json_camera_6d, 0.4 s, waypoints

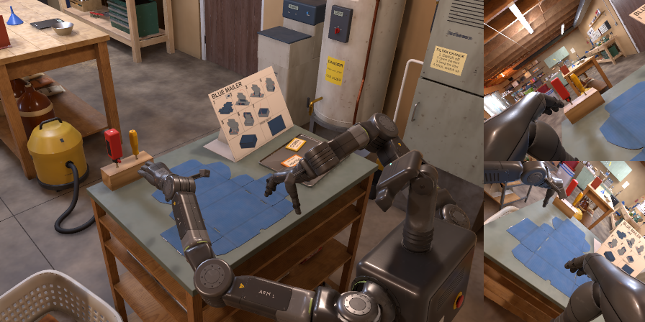R 120 119 1288, -1 83 55, -70 -40 59, 96, tips 15 -12 123, 21 106 124, 4 106 125, -13 107 122, -28 104 102. L -271 73 1427, -28 45 85, 52 81 -26, 96, tips 15 12 123, 21 -106 124, 4 -106 125, -13 -107 122, -28 -104 102. Base. Camera 1874, 2 -83 -55
{"right": {"position": [0.120, 0.119, 1.288], "rotation": [-0.713, 0.380, -0.589, -0.701, -0.402, 0.589], "gripper": 0.096, "thumb": [0.015, -0.012, 0.123], "index": [0.021, 0.106, 0.124], "middle": [0.004, 0.106, 0.125], "ring": [-0.013, 0.107, 0.122], "little": [-0.028, 0.104, 0.102]}, "left": {"position": [-0.271, 0.073, 1.427], "rotation": [0.807, -0.370, 0.460, 0.521, 0.814, -0.258], "gripper": 0.096, "thumb": [0.015, 0.012, 0.123], "index": [0.021, -0.106, 0.124], "middle": [0.004, -0.106, 0.125], "ring": [-0.013, -0.107, 0.122], "little": [-0.028, -0.104, 0.102]}, "base": [0.000, 0.000, 0.000]}

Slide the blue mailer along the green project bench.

{"right": {"position": [0.120, 0.120, 1.288], "rotation": [-0.713, 0.380, -0.589, -0.701, -0.403, 0.589], "gripper": 0.096, "thumb": [0.015, -0.012, 0.123], "index": [0.021, 0.106, 0.124], "middle": [0.004, 0.106, 0.125], "ring": [-0.013, 0.107, 0.122], "little": [-0.028, 0.104, 0.102]}, "left": {"position": [-0.265, 0.054, 1.440], "rotation": [0.817, -0.310, 0.486, 0.469, 0.848, -0.247], "gripper": 0.096, "thumb": [0.015, 0.012, 0.123], "index": [0.021, -0.106, 0.124], "middle": [0.004, -0.106, 0.125], "ring": [-0.013, -0.107, 0.122], "little": [-0.028, -0.104, 0.102]}, "base": [0.000, 0.000, 0.000]}
